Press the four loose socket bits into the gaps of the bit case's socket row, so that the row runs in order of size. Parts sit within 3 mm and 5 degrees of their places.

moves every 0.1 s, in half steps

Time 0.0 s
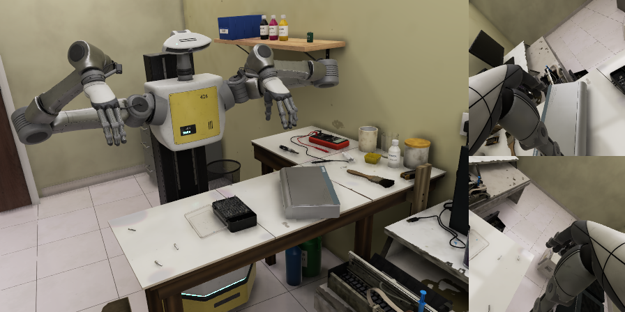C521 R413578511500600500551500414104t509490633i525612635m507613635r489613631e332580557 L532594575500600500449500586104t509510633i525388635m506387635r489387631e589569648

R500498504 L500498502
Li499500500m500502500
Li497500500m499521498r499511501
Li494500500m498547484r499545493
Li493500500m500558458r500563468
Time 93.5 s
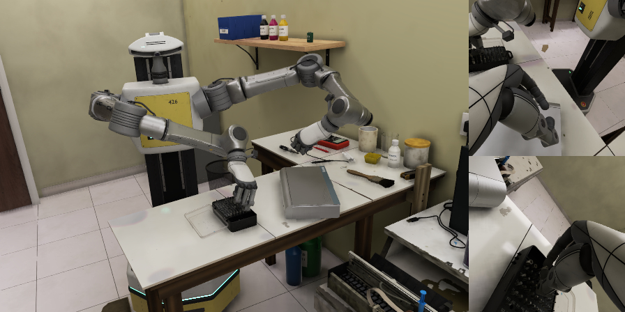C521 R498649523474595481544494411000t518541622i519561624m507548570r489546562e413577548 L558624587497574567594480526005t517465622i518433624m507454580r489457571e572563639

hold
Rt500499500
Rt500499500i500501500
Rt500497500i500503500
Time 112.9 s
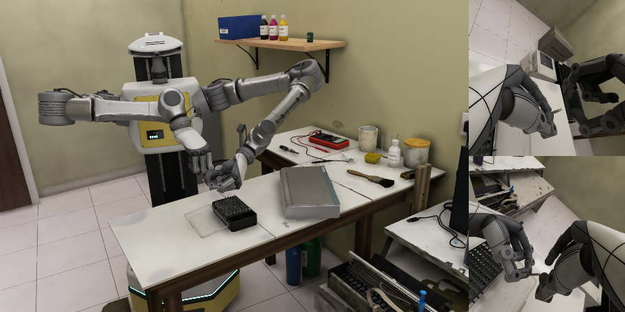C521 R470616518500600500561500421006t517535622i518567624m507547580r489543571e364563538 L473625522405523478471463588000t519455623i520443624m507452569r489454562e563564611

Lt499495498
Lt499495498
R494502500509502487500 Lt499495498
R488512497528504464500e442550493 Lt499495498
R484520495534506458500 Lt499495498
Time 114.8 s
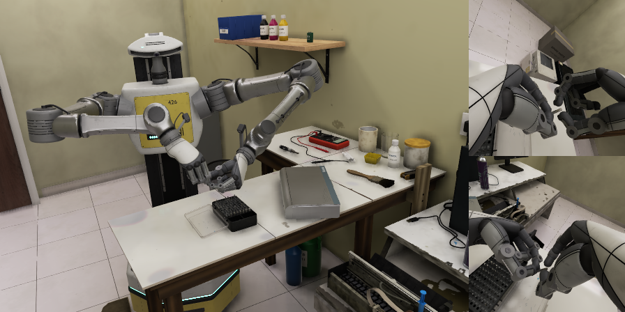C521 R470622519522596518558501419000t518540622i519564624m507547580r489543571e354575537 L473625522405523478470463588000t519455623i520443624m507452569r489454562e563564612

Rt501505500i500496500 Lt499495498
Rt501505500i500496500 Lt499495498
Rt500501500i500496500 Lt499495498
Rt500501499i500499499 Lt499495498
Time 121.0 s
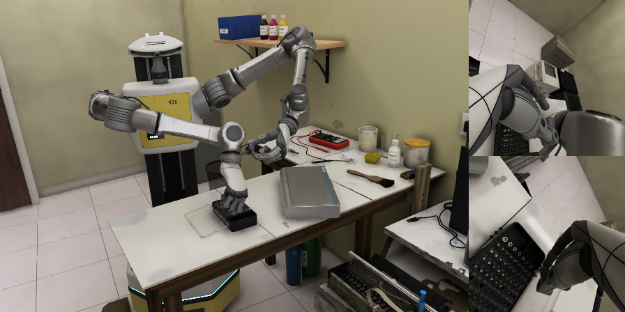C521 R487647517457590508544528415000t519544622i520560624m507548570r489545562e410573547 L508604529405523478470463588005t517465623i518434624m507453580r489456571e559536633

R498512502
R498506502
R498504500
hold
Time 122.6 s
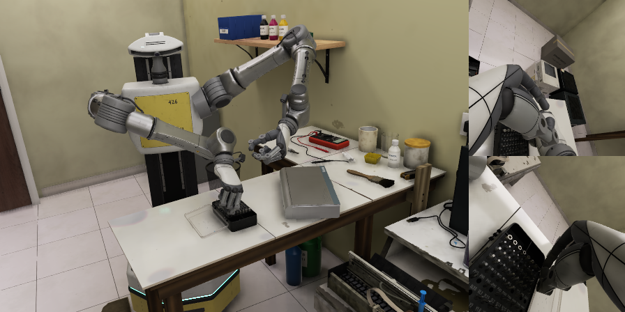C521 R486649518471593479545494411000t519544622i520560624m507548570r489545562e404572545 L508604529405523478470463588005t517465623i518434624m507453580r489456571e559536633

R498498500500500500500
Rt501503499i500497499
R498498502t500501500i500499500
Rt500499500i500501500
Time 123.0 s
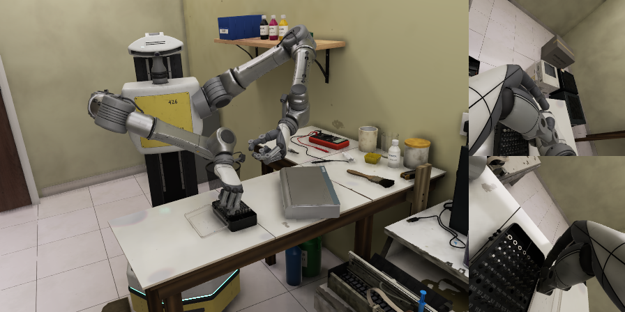C521 R486649518471593479545494411000t519544622i519561624m507548570r489545562e404572545 L508604529405523478470463588005t517465623i518434624m507453580r489456571e559536633

hold
Rt500499500
Rt500499500i500501500
Rt500497500i500503500
Rt499493500i499506500m500499503r500499503
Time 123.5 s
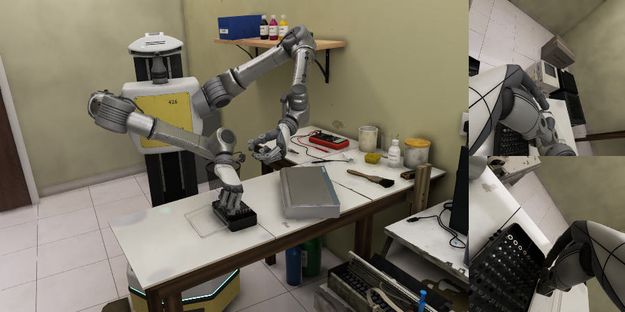C521 R486649518471593479545494411000t518542622i519563624m507548570r489545562e405572545 L508604529405523478470463588005t517465623i518434624m507453580r489456571e559536633

Ri499504500m500499506r500499505
Ri499501500m500499508r500499506
Rt500497500m500500506r500499506
Rm500500502
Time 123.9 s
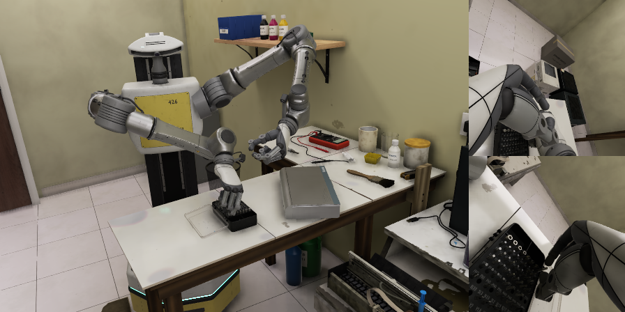C521 R486649518471593479545494411004t517536622i518566624m507547577r489544569e405572545 L508604529405523478470463588005t517465623i518434624m507453580r489456571e559536633

Rm500500502
R498494502m499500502r500500501
R498488502
R498480500
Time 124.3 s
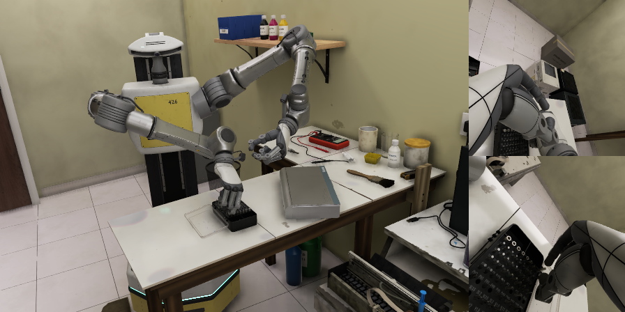C521 R486648518471593479545494411005t517535622i518566624m506546579r489543571e404572545 L508604529405523478470463588005t517465623i518434624m507453580r489456571e559536633

R496478500502500496500
R496476500511500483500t500501500
R494476500522502469500
R492474496530502460500
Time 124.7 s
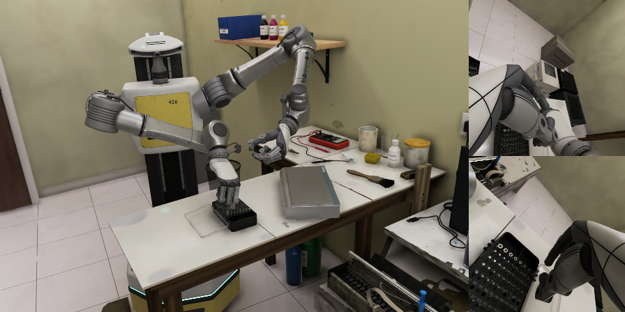C521 R487644519485598489544496410005t517536622i518566624m506546579r489543571e397571542 L508604529405523478470463588005t517465623i518434624m507453580r489456571e559536633

R492476496530502460500e422520474
R496484498519502475500e455512487
R498494502507500490500
hold
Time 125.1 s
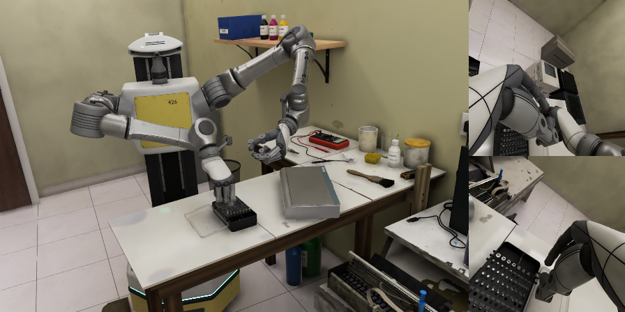C521 R487641519500600500543500410005t517536622i518566624m506547579r489543571e387573539 L508604529405523478470463588005t517465623i518434624m507453580r489456571e559536633

hold
hold
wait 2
R496498502
hold
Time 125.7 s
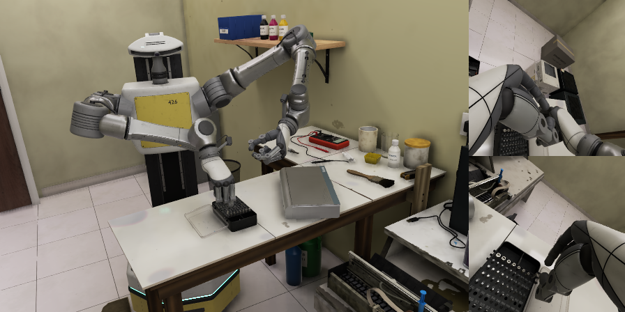C521 R487641519500600500543500410005t517536622i518566624m506547579r489543571e386573539 L508604529405523478470463588005t517465623i518434624m507453580r489456571e559536633

hold
R498498502
hold
R500502502t500503500i500496499
R500508500t501504500i501494499
R500512500t501504500i501495500
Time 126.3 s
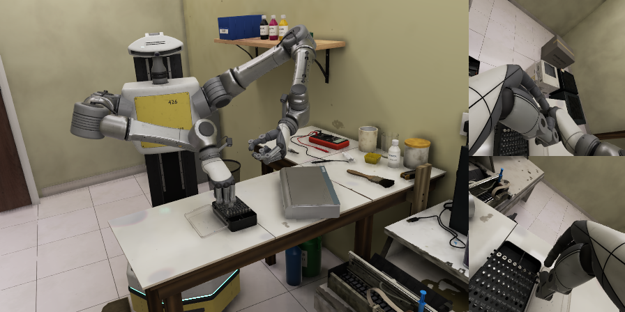C521 R487643519500600500543500410000t518539622i519563624m506546579r489543571e387574539 L508604529405523478470463588005t517465623i518434624m507453580r489456571e559536633

R498514500t501505500i501495500
R498512500i500495500
R498510500t501504500i500495500
R498510502t501504500i500496500
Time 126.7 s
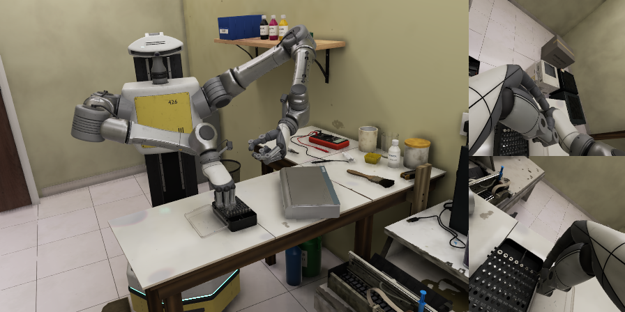C521 R487646518500600500543500410000t518543622i519558624m506546579r489543571e387576538 L508604529405523478470463588005t517465623i518434624m507453580r489456571e559536633

R498510502t500507497i501493496m500501500r500500499
R498510502t502517493i504483490m500500497r500500497
R498510502t502520490i504480487
R498512504t501513494i503486492m500500497r500500497
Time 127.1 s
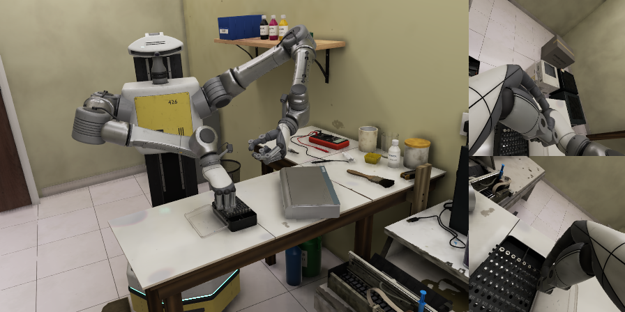C521 R487648518500600500543500410000t519546621i520556623m506547577r489544568e387578538 L508604529405523478470463588005t517465623i518434624m507453580r489456571e559536633

R498512504t501506497i501493496m500500497r500500497
R498512502t500499500i500500499m500500497r500500497
R498514500m500500497r500500497
R498516500m500500497r500501497
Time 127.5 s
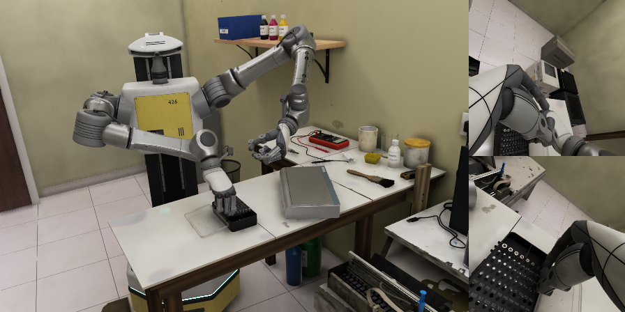C521 R487651519500600500543500410000t519544621i520557623m507547573r489544564e387580538 L508604529405523478470463588005t517465623i518434624m507453580r489456571e559536633

R498516502m500501498r500501499
R496518502t501507498i501493496m500501500r500501501
Rt501503500i501496499m500500502r500500502e502506500
Rm500500503r500500503
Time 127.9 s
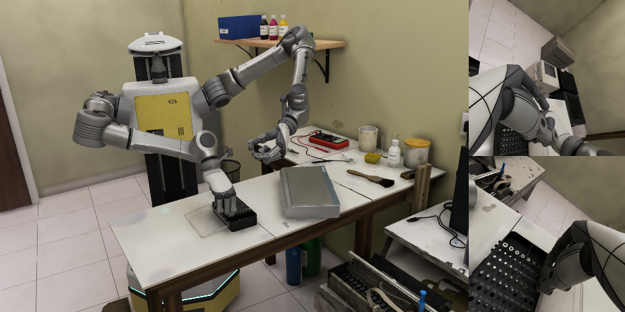C521 R487651519501600500543500410000t519545620i520557622m507547573r489545565e387581538 L508604529405523478470463588005t517465623i518434624m507453580r489456571e560536633

Rt501503501m500500503
Ri500496499
Ri500495499m500500502r500500501
R496506502
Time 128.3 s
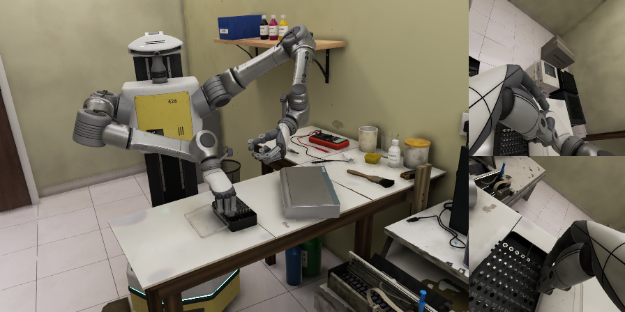C521 R487651519501600500543500410000t519545620i520557623m507547576r489545567e388580538 L508604529405523478470463588005t517465623i518434624m507453580r489456571e560536633

R496490502t500504501
R498472500t500504500
R498456502t500504499
R496444504t500505498i501494497
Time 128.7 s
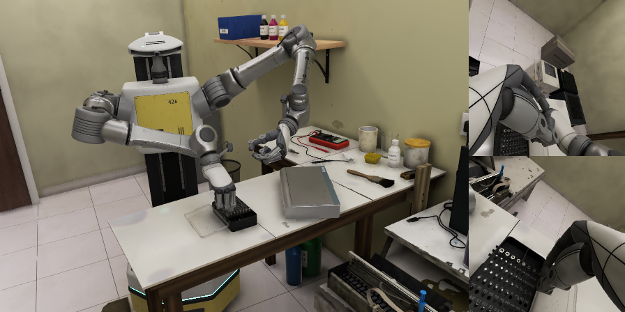C521 R487645519500600500543500410000t519545622i519557624m507547576r489544567e387577538 L508604529405523478470463588005t517465623i518434624m507453580r489456571e560535633

R496442502t500506498i501493496e498464504
R498462500t501507498i502492496m500500499e502474504
Rt501507497r500500499
R498496502t501508497i502491495
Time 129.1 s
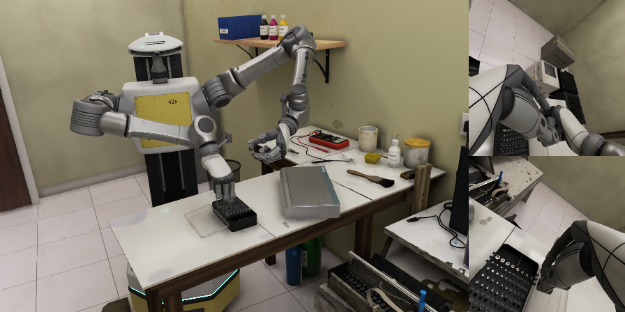C521 R487639519500600500543500410000t519546622i520557624m507547575r489545567e387572539 L508604529405523478470463588005t517465623i518434624m507453580r489456571e560535633

Rt501508497m500500499r500500498
Rt500502499i500496498m500500497r500500497
R496484506t500497500i500501499m500500498r500500499 Lt499503499i499496500
R497466512t497485501i498514501m500500502r500499503 Lt499507499i499493500
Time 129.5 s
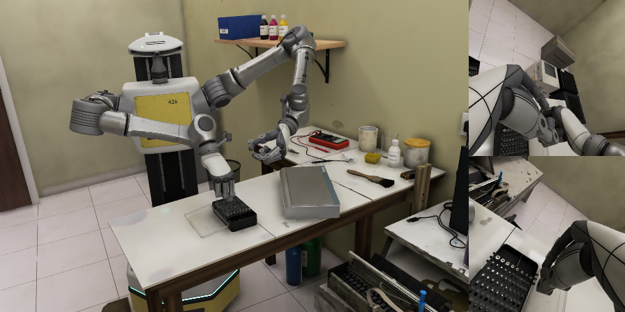C521 R487637519500600500543500410000t519543622i520558624m507547573r489544565e386571539 L508604529405523478470463588008t517466622i518432624m507452580r489456571e560536633

R495442520t496475501i497525501m500500506r500499506 Lt499510500i499490500
R494426530t496476500i496524500m500500506r500499506 Lt498511500i499489500
R492428533i498514499m500500504e497450510 Lt498511500i499490500
R492446527
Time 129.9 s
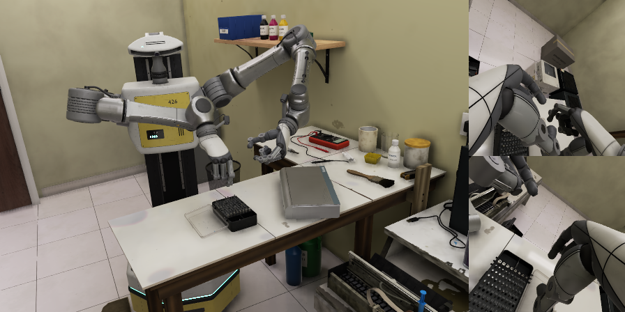C521 R486624525500600500543499410031t514518622i516583624m507547580r489543571e385563540 L508604529405523478470463588027t515479622i517419624m507452580r489456571e560536633

R495470516t500499500
R496488508
Ri500499500
hold
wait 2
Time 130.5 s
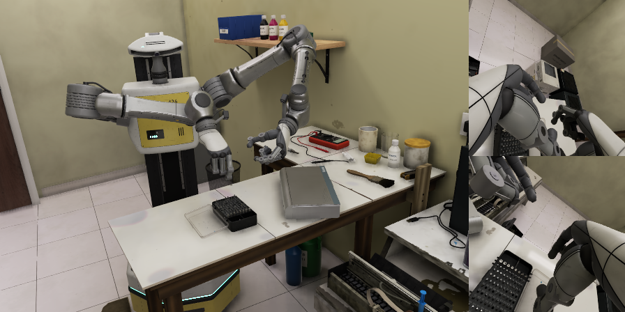C521 R485622526500600500543500410031t514518622i517583624m507547580r489543571e384560541 L508604529405523478470463588031t514482622i517418624m507452580r489456571e560536633

hold
R500498502
hold
hold
hold
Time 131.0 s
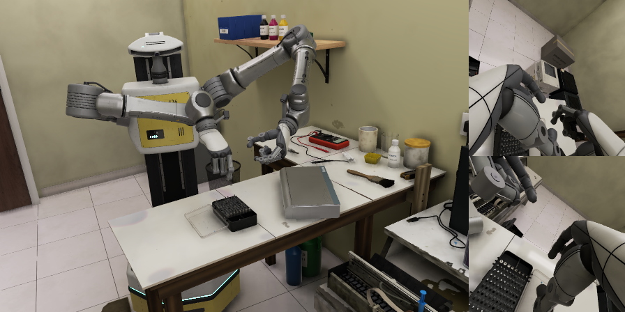C521 R486622526500600500543500410031t514518622i517583624m507547580r489543571e385560541 L508604529405523478470463588031t514482622i517418624m507452580r489456571e560536633

hold
hold
hold
hold
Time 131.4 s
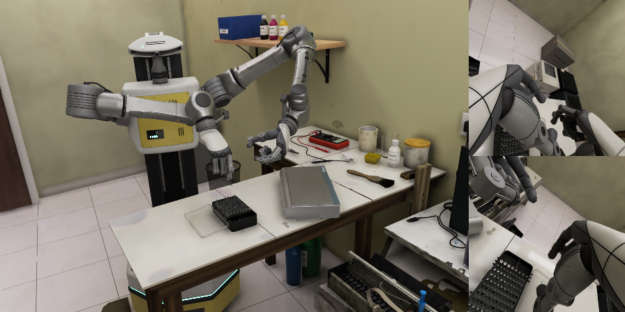C521 R486622526500600500543500410031t514518622i517583624m507547580r489543571e385560541 L508604529405523478470463588031t514482622i517418624m507452580r489456571e560536633

hold
hold
hold
hold
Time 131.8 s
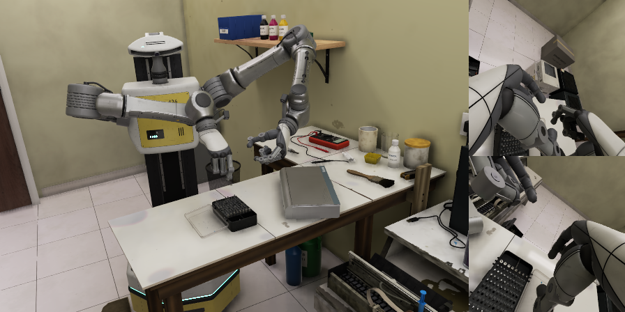C521 R486622526500600500543500410031t514518622i517583624m507547580r489543571e385560541 L508604529405523478470463588031t514482622i517418624m507452580r489456571e560536633

done
